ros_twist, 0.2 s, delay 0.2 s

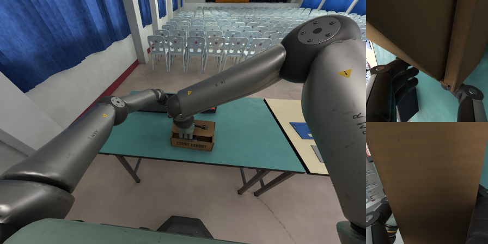R 573 25 140, 56 -6 -83, -82 7 -56, 90, tips 0 -54 145, 23 53 147, 0 53 147, -23 54 147. L 725 53 51, -6 -70 -71, 7 71 -71, 28, tips 0 24 145, 23 -21 146, 0 -22 147, -23 -22 147. Base. Head 6 46. Camera 136 9 630, 69 7 -72, 10 -99 0

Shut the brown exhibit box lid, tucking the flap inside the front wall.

right_twist: {linear: {x: -0.035, y: 0.003, z: 0.061}, angular: {x: -0.02, y: -0.26, z: 0.01}}
right_gripper: {position: 0.090}
right_thumb: {thumb_x: 0.000, thumb_y: 0.000, thumb_z: 0.000}
right_index: {index_x: 0.000, index_y: 0.000, index_z: 0.000}
right_middle: {middle_x: 0.000, middle_y: 0.000, middle_z: 0.000}
right_ring: {ring_x: 0.000, ring_y: 0.000, ring_z: 0.000}
left_twist: {linear: {x: 0.002, y: -0.001, z: -0.002}, angular: {x: 0.00, y: 0.00, z: 0.00}}
left_gripper: {position: 0.028}
left_thumb: {thumb_x: 0.000, thumb_y: 0.000, thumb_z: 0.000}
left_index: {index_x: 0.000, index_y: 0.000, index_z: 0.000}
left_middle: {middle_x: 0.000, middle_y: 0.000, middle_z: 0.000}
left_ring: {ring_x: 0.000, ring_y: 0.000, ring_z: 0.000}
cmd_vel: {linear: {x: 0.000, y: 0.000}, angular: {z: 0.00}}
head: {pan: 0.00, tilt: 0.00}
